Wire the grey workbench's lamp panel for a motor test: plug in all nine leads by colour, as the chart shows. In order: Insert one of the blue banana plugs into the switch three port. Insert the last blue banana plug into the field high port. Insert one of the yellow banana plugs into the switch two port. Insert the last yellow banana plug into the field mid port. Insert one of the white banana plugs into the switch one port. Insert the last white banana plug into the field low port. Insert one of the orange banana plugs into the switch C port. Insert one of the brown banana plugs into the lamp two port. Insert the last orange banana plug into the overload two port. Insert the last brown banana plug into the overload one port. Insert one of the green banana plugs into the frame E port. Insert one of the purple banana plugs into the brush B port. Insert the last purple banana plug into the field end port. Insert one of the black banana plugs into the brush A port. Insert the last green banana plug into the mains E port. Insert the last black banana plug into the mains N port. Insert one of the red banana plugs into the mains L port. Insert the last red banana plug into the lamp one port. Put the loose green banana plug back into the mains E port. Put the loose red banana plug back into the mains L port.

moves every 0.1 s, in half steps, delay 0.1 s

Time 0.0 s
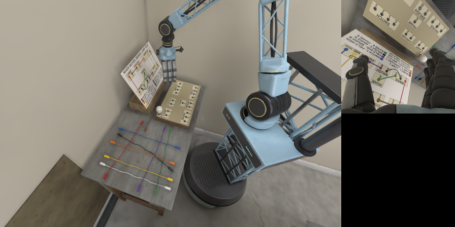C552 R505660462499600501526501404152t500408676i530590678m500590678r470590678e589521424

hold
B496500500
B484500500
B469500500
B455500499
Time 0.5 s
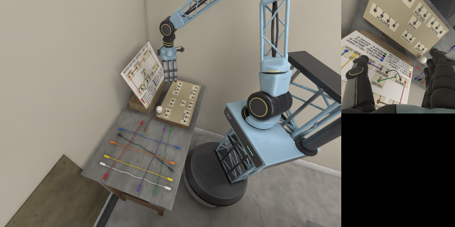C552 R510660463500600501526501404152t500408676i530590678m500590678r470590678e595521425

B445500499
B440500499
B439500500
B443500499
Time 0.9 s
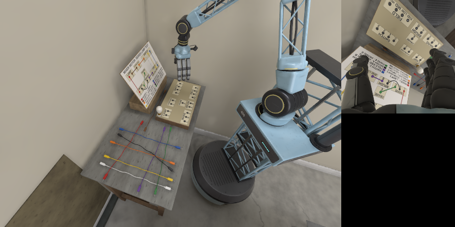C552 R533660470499600501526501403152t500408676i530590678m500590678r470590678e618521431

B452500499
B465500499
B480500500
hold
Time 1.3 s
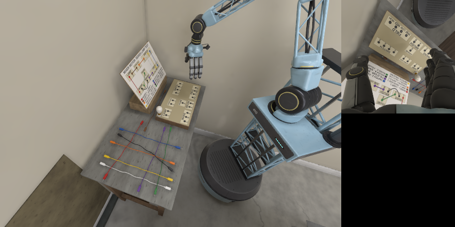C552 R548660474499600501526501403152t500408676i530590678m500590678r470590678e632521435

hold
hold
hold
hold
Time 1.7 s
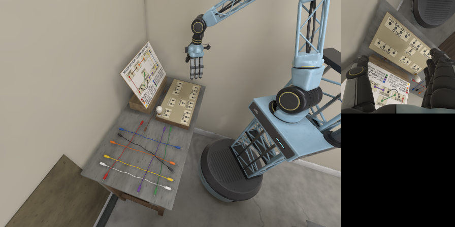C552 R548660474499600501526501403152t500408676i530590678m500590678r470590678e633521435

hold
hold
hold
hold
Re496494504
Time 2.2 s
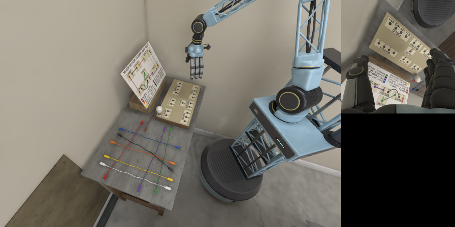C552 R548660474499600501526501403152t500408676i530590678m500590678r470590678e633521435

Re494490508
R500502500e493486510
Re492488512
Re490484511
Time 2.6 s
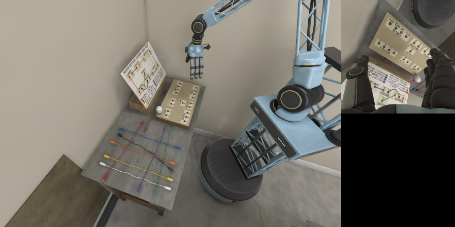C552 R548660474499600501526501403152t500408676i530590678m500590678r470590678e631518437

Re489482512
Re489480512
Re488480514
Re486478515
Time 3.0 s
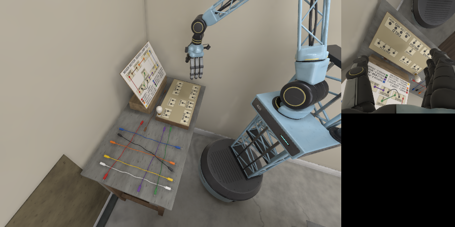C552 R548660474499600501526501403152t500408676i530590678m500590678r470590678e629515440

Re485476517
Re482474518
Re481474520
Re479474519
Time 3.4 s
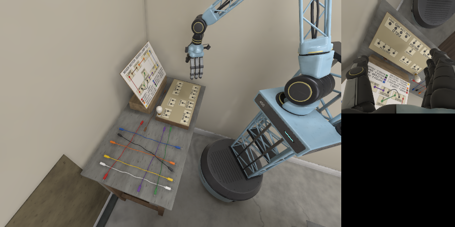C552 R548660474499600500526501403152t500408676i530590678m500590678r470590678e625510443

Re479476519
R502500501e480476517
Re480476517
R500500500e478476516
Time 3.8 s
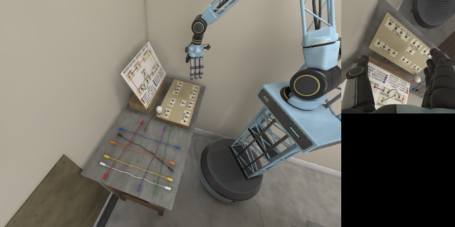C552 R548660474499600500526500403152t500408676i530590678m500590678r470590678e621505447

Re478478516
Re478478516
Re478478516
Re477478515
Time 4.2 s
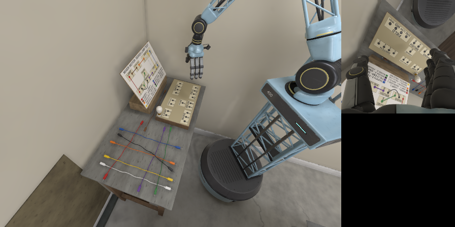C552 R548660474499600500526500403152t500408676i530590678m500590678r470590678e616500450

Re477480515
Re478480513
Re478480513
Re476480512
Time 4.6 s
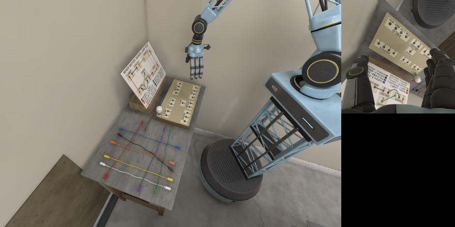C552 R548660474499600500526500403152t500408676i530590678m500590678r470590678e612496453

Re476480512
Re477482511
Re477482511
R500498500e480484508
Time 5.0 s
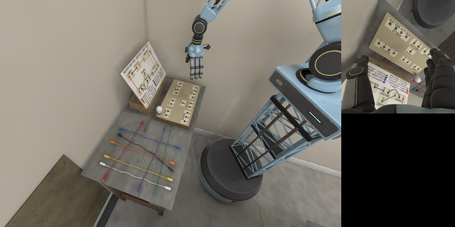C552 R548660474499600500526500403152t500408676i530590678m500590678r470590678e607493456

Re483488507
Re487490504
Re489490504
R501498498e492492503
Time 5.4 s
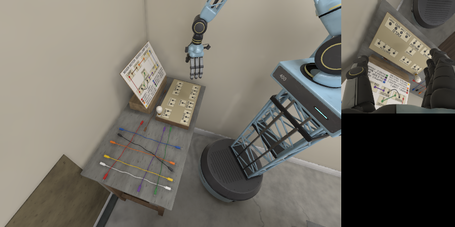C552 R548660474499600500526500403152t500408676i530590678m500590678r470590678e604491457

Re492494503
hold
hold
hold
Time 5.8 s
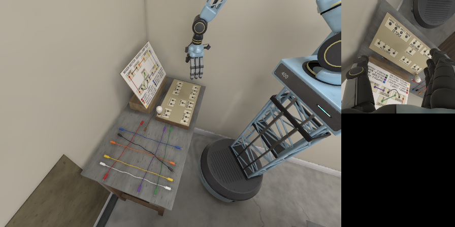C552 R548660474499600500526500403152t500408676i530590678m500590678r470590678e603490458

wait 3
Ri500505498r500505498
Ri500516492r500516492
Ri500522488r500522488
Ri500523486r500523486
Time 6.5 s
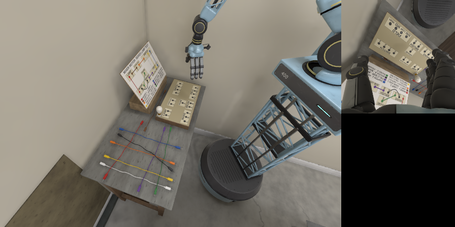C552 R548660474499600500526501403152t500408676i530603672m500590678r470603672e603490457

Ri500516489r500516489
Ri500513490r500513490
Ri500509493r500509493
hold
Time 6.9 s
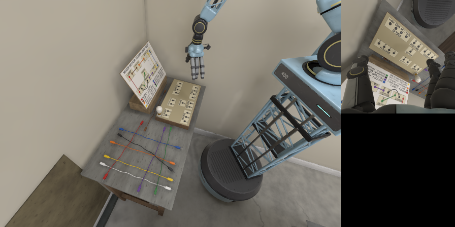C552 R548660474499600500526501403152t500407676i530622659m500590678r470622659e603490457

Rt500502500m500499500
R498502495501506498500t500505500m500495500
R497504487499512497500t500508500m500492500
R493508474499520497500t500510500m500490500
R493510465497528496500t500510500m500490500
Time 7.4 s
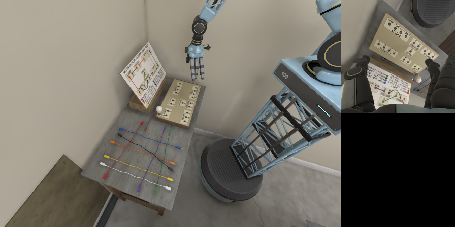C552 R548661472500600500521500402146t500414676i530625657m500583679r470625657e600490456

R489514454496536494500t500509499m500490499
R488518449497542492500t500507499m500490499
R485520445497546492500t500506500m500490500
R487522442496548489500t500506500m500489500
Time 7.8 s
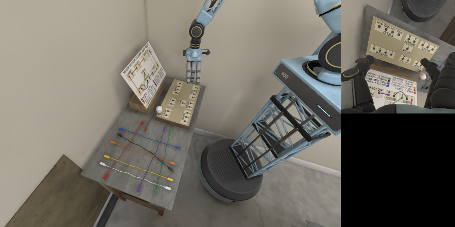C552 R546664463504600498494498400123t500424676i530625657m500570678r470625657e592492449

R488522440496548489500t500507500m500489500
R485522441498548490500t500508500m500488500
R483520440499550488500t500508500m500489500
R485520441499550488500t500509500m500488500
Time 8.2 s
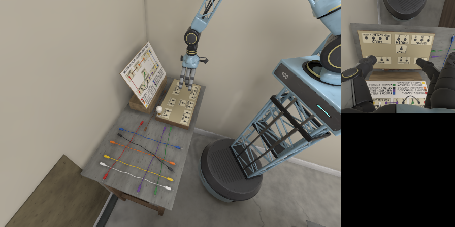C552 R543668451510599493460498409102t500431676i530625657m500557678r470625657e582495441

R486522439502548487500t500509500m500488496
R487522442502548487500t500509500m500488491
R486520439504548488500t500509500m500489486
R487520442505548487500t500509500m500490486
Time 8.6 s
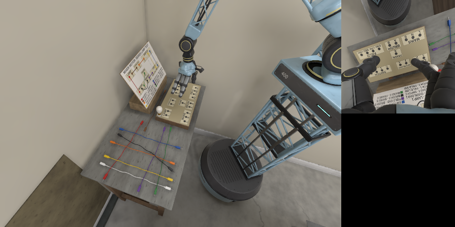C552 R541673439515598490430504429077t500441676i530625657m500541672r470625657e573499432

R488522440505548487500t500509500m500490491
R485522441505548485500t500510496m500490496
R485522441507548486500t500511490m500490499
R486522439507548486500t500511485m500494499
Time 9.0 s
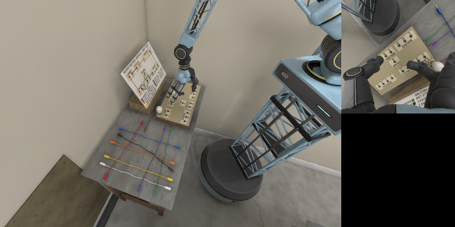C552 R539677427521597488411514457054t500452675i530625657m500529661r470625657e564503420

R486522439509548487500t500510485m500494500
R485520441509548487500t500510490m500497500
R487522442510548485500t500508495
R487522442512546486500t500507499
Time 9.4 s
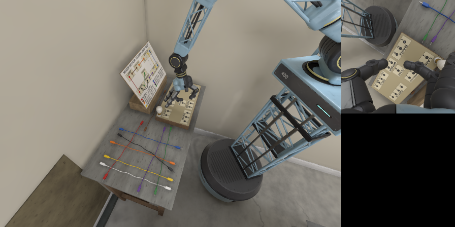C552 R537682414526596486403525492033t500466658i530625657m500522660r470625657e557509408

R487522442512546486500t500506501
R486522439513546487500t500506501
R487524442516548486500t500502500m500498499
R489526443516546486500t500503498i500498502m500494497r500498502
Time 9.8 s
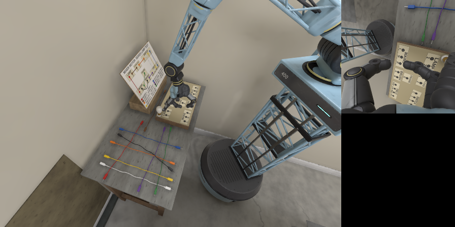C552 R534687402530594485409533526026t500473658i530625657m500522660r470625657e551515393

R488528444516546486500t500502500i500499500m500499500r500499500
R490530445518546487500t500501500m500498500
R487532446520546488500t500502501i500502498m500503502r500502498
R489536447520546488500i500503497r500503497
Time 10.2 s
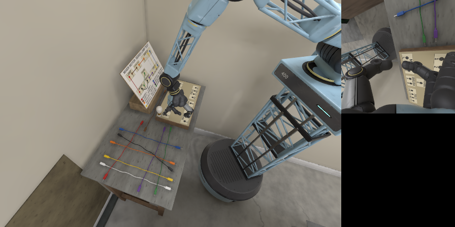C552 R532692391535593486428536559022t500474658i530620661m500519659r470620661e547522378

R488538449520548488500i500503497r500503497
R489540450520548488500i500505496m500501500r500505496
R491540451522546488500
R489540450523546489500i500505496r500505496
